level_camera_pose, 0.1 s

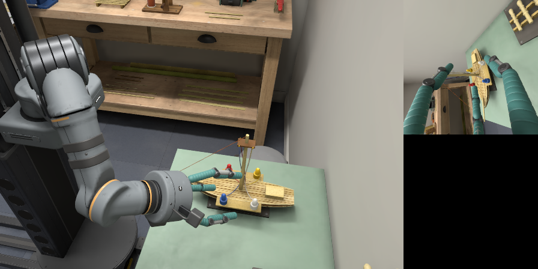R 57 605 464, 76 49 42, 21 43 -88, 90. Base. Camera 801, 0 67 74, 100 0 0
R514651366576549542521543412090 B500500500

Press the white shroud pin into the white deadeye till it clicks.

done
